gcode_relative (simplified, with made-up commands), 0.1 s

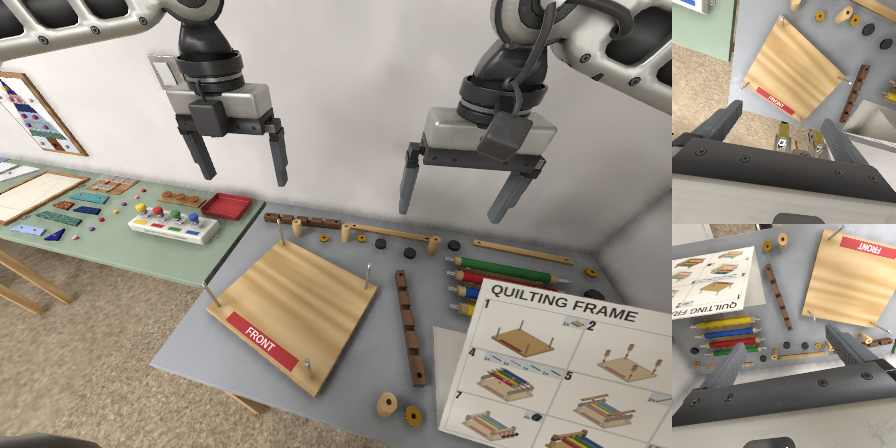R 391 -103 358, 0 0 -100, 0 100 0, 110. L 416 202 367, 0 0 -100, 0 -100 0, 110. Base. Head 9 44. Camera 122 12 564, 72 11 -69, 15 -99 0

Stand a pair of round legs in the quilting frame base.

T1 G91 G1 X0.1 Y0.3 Z-0.1
T2 G91 G1 X-0.3 Y0.2 Z-0.1
M100 (base) 4.2 -0.1 -1.2
